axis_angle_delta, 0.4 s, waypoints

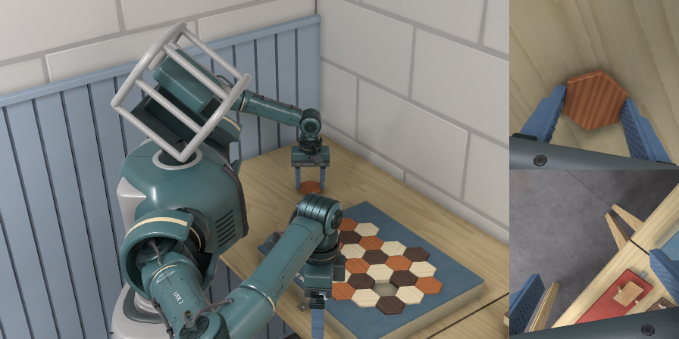R 331 -252 264, 0 0 -100, 0 100 0, 110. L 268 571 21, -1 1 -100, -100 -7 1, 57. Base. Camera 373 -1259 1153, -13 85 -51, 99 12 -4

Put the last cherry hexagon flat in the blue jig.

right position: 0.0 0.0 0.0
left position: 1.4 -3.2 4.5; rotation: -0.06 -0.01 -1.00 6.2; gripper: 4.7
base: 0.0 0.0 0.0
